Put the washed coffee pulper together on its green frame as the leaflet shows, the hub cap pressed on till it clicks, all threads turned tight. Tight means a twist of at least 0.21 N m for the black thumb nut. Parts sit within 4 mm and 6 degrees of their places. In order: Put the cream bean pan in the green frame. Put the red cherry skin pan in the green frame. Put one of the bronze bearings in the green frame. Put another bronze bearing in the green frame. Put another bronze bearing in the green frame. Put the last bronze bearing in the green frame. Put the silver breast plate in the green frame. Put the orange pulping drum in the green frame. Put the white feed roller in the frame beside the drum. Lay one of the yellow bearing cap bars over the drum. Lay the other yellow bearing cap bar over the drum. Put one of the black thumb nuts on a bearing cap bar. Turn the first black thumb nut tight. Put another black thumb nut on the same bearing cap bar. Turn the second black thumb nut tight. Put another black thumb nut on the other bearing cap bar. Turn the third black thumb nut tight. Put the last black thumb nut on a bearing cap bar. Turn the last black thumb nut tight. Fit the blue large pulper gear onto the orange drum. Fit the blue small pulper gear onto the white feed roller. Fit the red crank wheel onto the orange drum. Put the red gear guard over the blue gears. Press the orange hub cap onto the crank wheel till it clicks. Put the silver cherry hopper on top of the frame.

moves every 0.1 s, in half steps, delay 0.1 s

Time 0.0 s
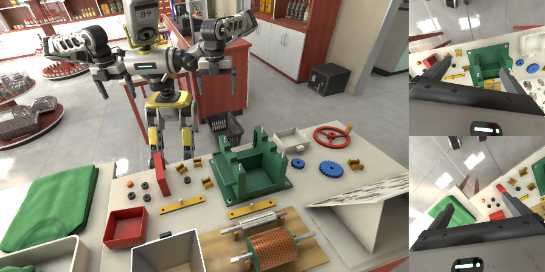C539 R409585424500600500598500482110e348543460 L503590422500600500598500482110e539545484

hold
B500500502
B500500508
B500500516
B500500524
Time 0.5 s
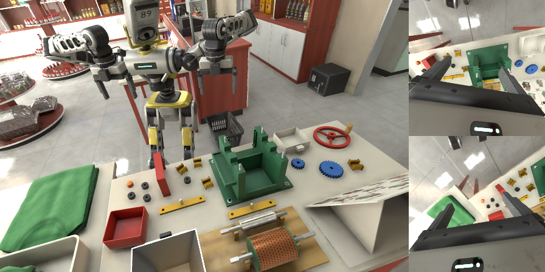C539 R411585424500600500599500484110e349543459 L505590423500600500599500484110e539545485

B500500532
L501500502 B500500539
R503500501 B500500546
B500500552
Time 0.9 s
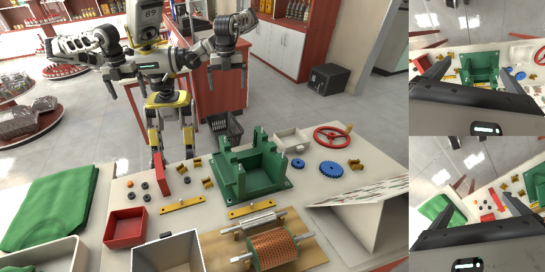C539 R424585423500600500600500496110e358543450 L517590434500600500600500496110e544546500

B500500558
L501500502 B500500564
B500500569
B500500572
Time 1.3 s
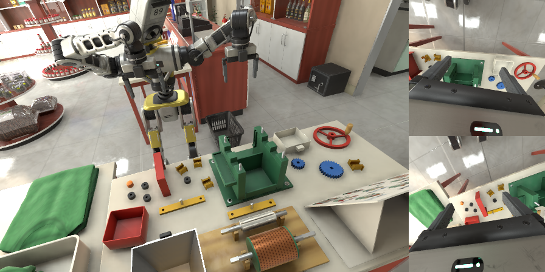C539 R441585424500600500599500513110e369543442 L531590451500600500599500513110e546546517

B500500576
L500500500 B500500579
B500500580
B500500581
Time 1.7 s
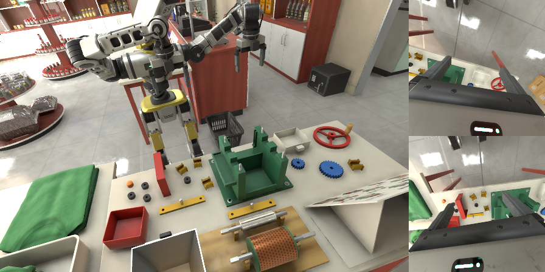C539 R463585431500600500593500536110e390543431 L545590478500600500593500536110e544546546

R500500500 B500500582
B500500581
B500500579
B500500577
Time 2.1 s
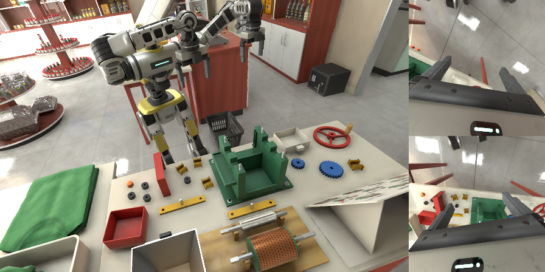C539 R485585444500600500581500558110e414543426 L552590510500600500581500558110e535546575

B500500575
B500500572
B500500567
B500500562
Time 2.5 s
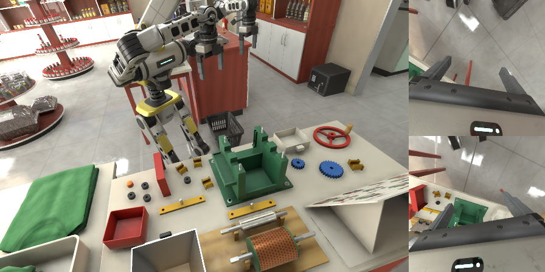C539 R502585460500600500566500575110e437543426 L552590539500600500566500575110e520546600

B500500556
B500500550
B500500543
B500500537
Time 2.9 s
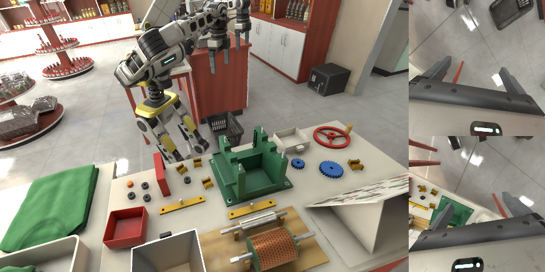C539 R511585474500600500553500585110e454543430 L548590560500600500553500585110e505546615

R499500498 L501500497 B500500529
B500500521
B500500514
R501500497
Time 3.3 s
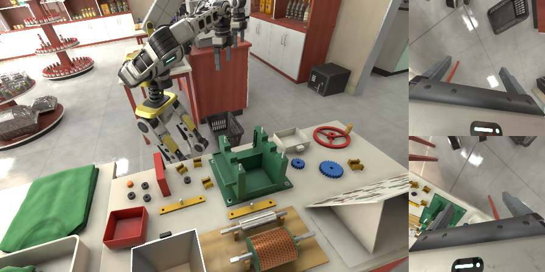C539 R515585481500600500545500589110e463543433 L544590571500600500545500589110e495546623

L502500499 B505500501
B514500499
B526500500
B536500500
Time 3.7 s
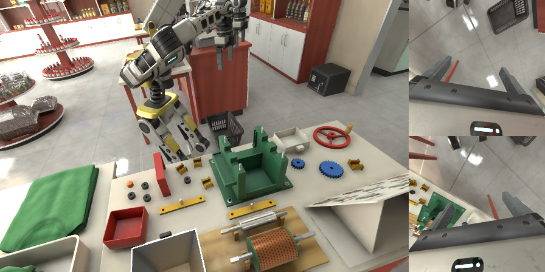C539 R520585479500600500545500589110e468543430 L549590568500600500545500589110e501545620

B545500500
B553500500
B559500501
B563500501
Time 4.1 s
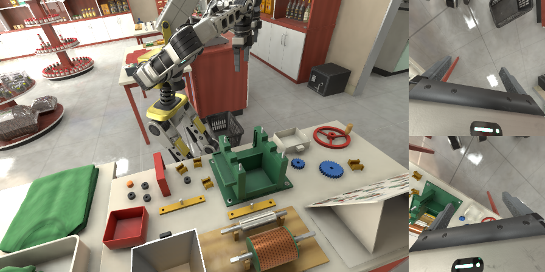C539 R537585470500600500545500589110e482543423 L567590559500600500545500589110e515545613

R500500500 L500500500 B565500500
B565500500
B564500500
B561500500
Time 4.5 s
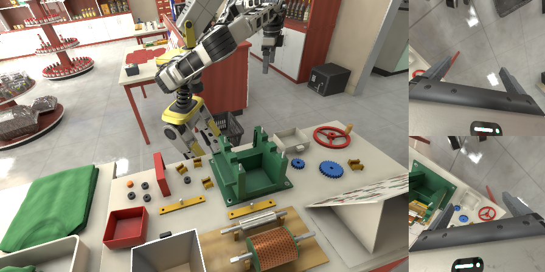C539 R566585455500600500545500589110e514543407 L595590545500600500545500589110e546545597

B555500500
B548500500
B540500500
B531500500
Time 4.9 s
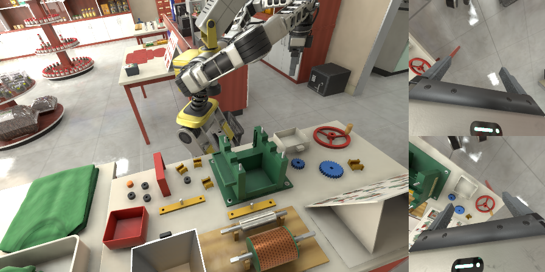C539 R586585445500600500545500589110e534543397 L615590535500600500545500589110e566545587

B521500501
B510500500
B502500497
B499500489
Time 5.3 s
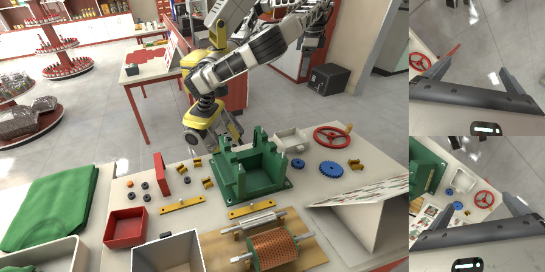C539 R591585443500600500545500589110e539543395 L620590532500600500545500589110e571545584

B500500478
B500500467
L501500497 B500500458
R499500498 L499500498 B501500450
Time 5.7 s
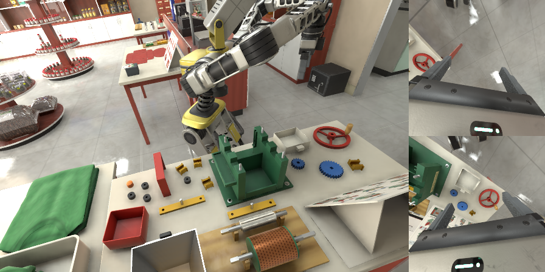C539 R586585435500600500554500584110e530543391 L624590521500600500554500584110e580545577

R499500498 B501500442
B500500436
L501500497 B500500430
B500500426
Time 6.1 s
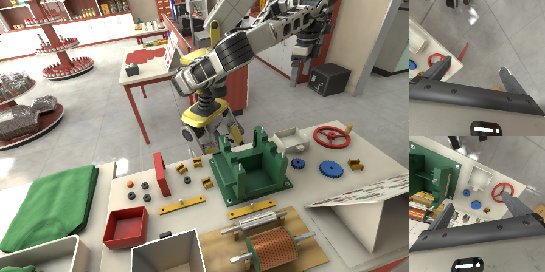C539 R577585421500600500567500574110e516543388 L628590499500600500567500574110e592545565

R499500498 B500500423
B500500422
B500500422
B500500423
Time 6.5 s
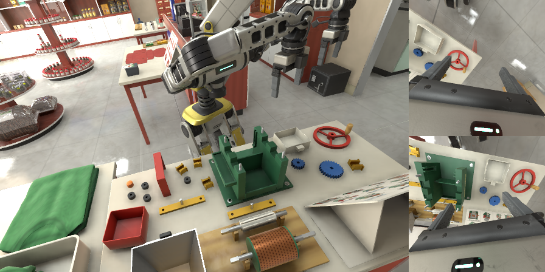C539 R556585402500600500584500554110e487543387 L627590464500600500584500554110e611545534

B500500426
B500500431
B500500436
R501500502 B500500442
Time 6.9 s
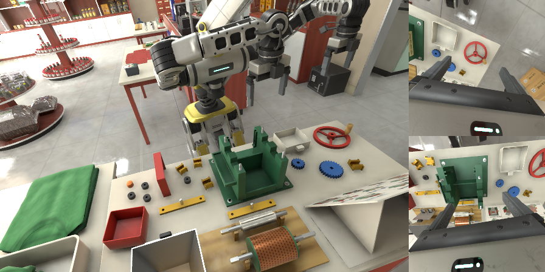C539 R537585392500600500594500535110e466543392 L620590437500600500594500535110e619545509

L501500502 B500500450
B500500459
B500500468
L501500502 B500500478
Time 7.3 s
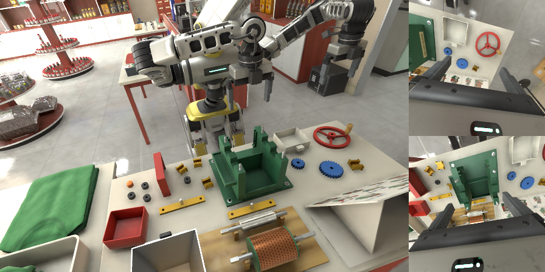C539 R526585388500600500597500523110e456543396 L613590423500600500597500523110e621545496

R503500501 B500500489
L501500502
hold
hold
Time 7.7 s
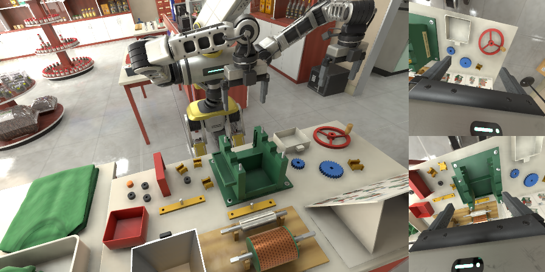C539 R523585388500600500598500520110e453543398 L611590420500600500598500520110e621545491

hold
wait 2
L501500497497502499500
L501502494494502502500
L502502492489504502500e501504509
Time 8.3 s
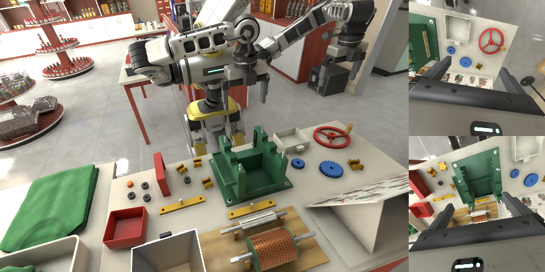C539 R523585387500600500598500520110e453543398 L611590420500600498598501519110e622546492

L502502489488506503500
L502500484485506503500e502508513
L502502482482506502500e503510515
L503500479478510503500e503512519
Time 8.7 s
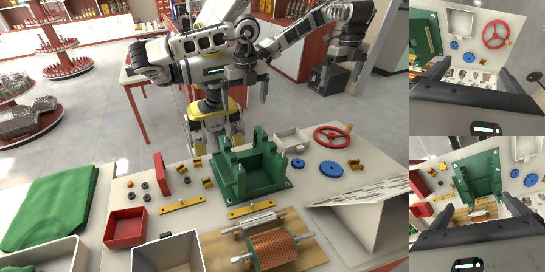C539 R523585387500600500598500520110e453543398 L612591417498599488599504515110e622547494

L502498475475512502500e506516520
L500496471472512501500e506520520
L498494468469514501500e506524520
L496492464465516501500e507528522
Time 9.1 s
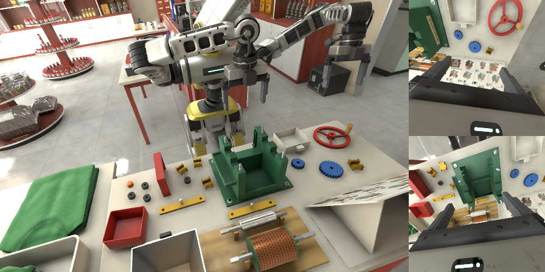C539 R523585387500600500598500520110e453543398 L612590410494594467600508503110e623552499

L492488462462518501500e506528517
L489482457461518499500e508532516
L485476455458520498500e509534513
L479470454456522498500e509536513
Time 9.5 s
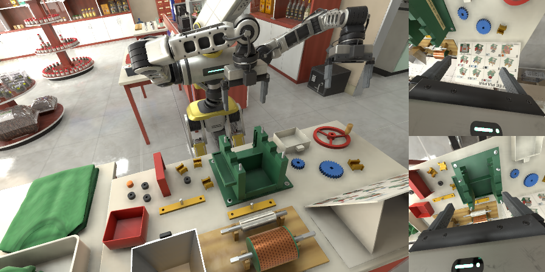C539 R523585387500600500598500520110e453543398 L610587402489583445599506489110e625557502

L475462454452522496500e508538509
L468454454448524493500e509540506
L462444456445524493500e509542499
L457436459443524489500e509542496
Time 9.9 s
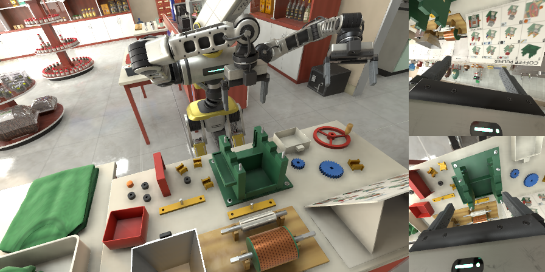C539 R523585387500600500598500520110e453543398 L604578392479557421596495471110e627565504

L454428463441522486500e508534490
L459420467438518481500e509534485
L467412471431514471500e508530483
L477404476426508460500e508522483
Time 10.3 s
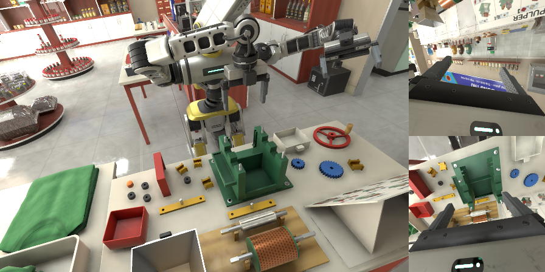C539 R523585387500600500598500520110e453543398 L595561384471520407588467465110e629574502

L493408486429500453500e507516481
L501420494436494449500e504510488
L506436501442492447500e503506493
L502448506446492447500e502504492
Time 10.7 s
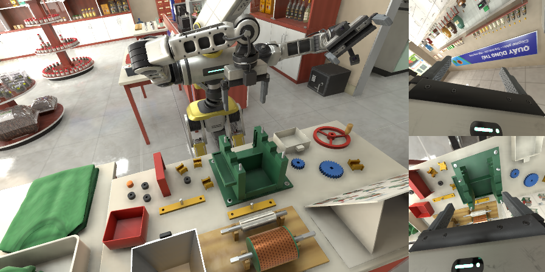C539 R523585387500600500598500520110e453543398 L593542382471482406566425494110e630578498

L494456509451492446500
L484466513454494444500
L475476516456496443500
L463486517457500442500
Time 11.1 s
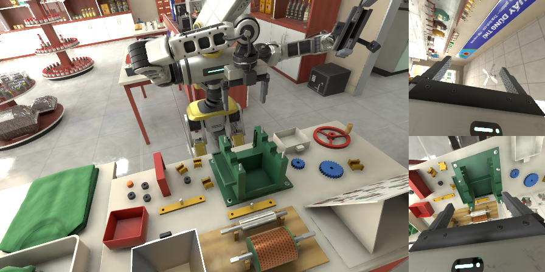C539 R523585387500600500598500520110e453543398 L590533385460461417524408532110e630579495

L450494518458506439500e503504483
L436506523460512435500e504506476
Re500500500 L424520526462516434500e502496477
Re501502502 L416536529464524433500e501490473
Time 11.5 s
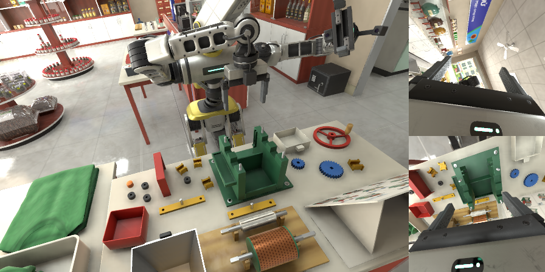C539 R523585388500600500598500520110e453542398 L579534388439461431490417555110e631580492

L399552539459534422500e499486462
L389578546457542409500e499480455
L409592543468542414500e498474456
L434596538477540422500e496470457
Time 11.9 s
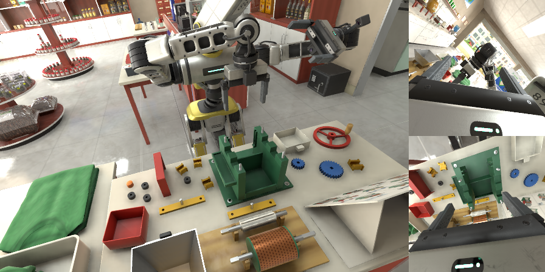C539 R523585387500600500598500520110e453543398 L557549397408494460468452582110e631577483

L460598533483536423500e495466463
L484600530489532424500e493464467
L506596524492530426500e491462472
L526588519495526427500e490460473
